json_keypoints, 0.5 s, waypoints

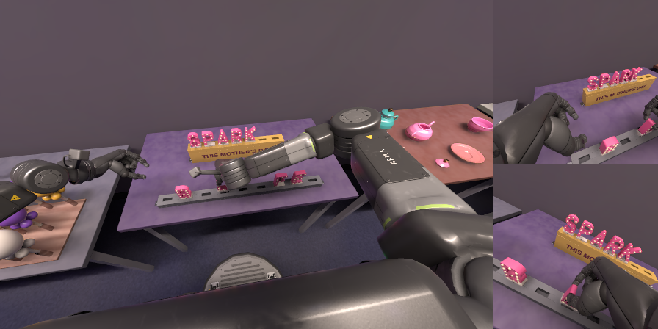R 422 50 870, 0 26 -97, 100 1 0, 4, tips 15 33 124, 15 62 125, 6 44 73, -10 41 64, -21 39 58. L 444 292 954, 0 -57 -82, -100 0 0, 19, tips 15 -23 124, 15 -71 126, 7 -44 74, -10 -40 66, -22 -39 59. Base. Head -8 52. Camera 74 -8 1415, 60 -9 -80, -15 -99 0
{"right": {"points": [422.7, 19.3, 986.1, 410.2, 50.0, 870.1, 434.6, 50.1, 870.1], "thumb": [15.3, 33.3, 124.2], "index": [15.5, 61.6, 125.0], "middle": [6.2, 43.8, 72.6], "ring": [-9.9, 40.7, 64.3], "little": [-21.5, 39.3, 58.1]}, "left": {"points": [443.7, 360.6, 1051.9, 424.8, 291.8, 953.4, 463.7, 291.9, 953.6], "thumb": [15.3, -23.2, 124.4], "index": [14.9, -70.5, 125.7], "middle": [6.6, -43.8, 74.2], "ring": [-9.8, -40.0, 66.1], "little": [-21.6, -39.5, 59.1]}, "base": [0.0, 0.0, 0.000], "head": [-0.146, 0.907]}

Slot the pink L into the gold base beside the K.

{"right": {"points": [495.2, -22.6, 1039.2, 485.0, 8.1, 923.2, 505.0, 8.2, 923.2], "thumb": [16.1, 45.0, 121.0], "index": [17.2, 52.0, 121.9], "middle": [6.3, 43.9, 67.0], "ring": [-9.8, 40.7, 58.5], "little": [-20.9, 40.0, 53.5]}, "left": {"points": [444.1, 360.2, 1051.6, 425.4, 291.4, 953.2, 463.9, 291.4, 953.3], "thumb": [15.4, -22.5, 124.4], "index": [14.7, -70.4, 125.7], "middle": [6.5, -43.2, 73.4], "ring": [-9.8, -40.6, 65.5], "little": [-21.4, -39.5, 58.9]}, "base": [-0.1, -0.1, 0.000], "head": [-0.144, 0.906]}
